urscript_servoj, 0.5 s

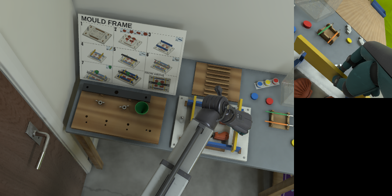R joints 22 83 147 -37 -69 74, 650 -342 80, 0 -2 -100, 6 -100 2, 0, tips 22 42 122, 21 61 122, 5 29 74, -8 27 70, -17 29 63. Torso joints 672. Base. Camera 165 -93 1318, 40 8 -92, 18 -98 -1
servoj([0.3755, 1.4466, 0.147, -0.6422, -1.2079, 1.2956])
rq_move(255)
set_thumb([0.022, 0.042, 0.122])
set_index([0.021, 0.061, 0.122])
set_middle([0.005, 0.029, 0.074])
set_ring([-0.008, 0.027, 0.070])
set_little([-0.017, 0.029, 0.063])
set_torso([0.672])
set_base([0.000, 0.000, 0.0000])

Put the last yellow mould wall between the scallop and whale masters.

servoj([0.3725, 1.4039, 0.143, -0.6726, -1.1409, 1.2966])
set_thumb([0.023, 0.052, 0.118])
set_index([0.021, 0.053, 0.120])
set_ring([-0.008, 0.027, 0.068])
set_little([-0.017, 0.029, 0.064])
